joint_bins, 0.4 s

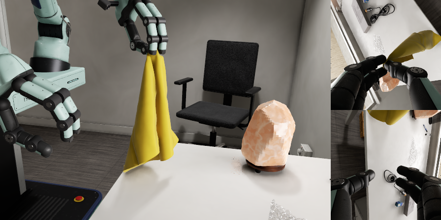R joints 72 19 29 113 32 23 -92, 538 -571 923, 63 11 -77, 77 -4 63, 48, tips 0 -36 176, 15 34 178, -15 34 178. L joints -77 68 -61 75 -110 -42 163, 658 -314 1067, 55 -39 -74, -61 43 -67, 0, tips 0 7 178, 15 -8 179, -15 -7 179. Torso joints 476. Camera 836 -1018 1138, -19 93 -30, 98 21 2

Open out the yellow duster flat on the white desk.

123 132 122 121 119 142 133 81 128 128 128 128 128 128 128 128 128 130 125 131 127 126 126 109 0 128 128 128 128 128 128 128 128 128 128
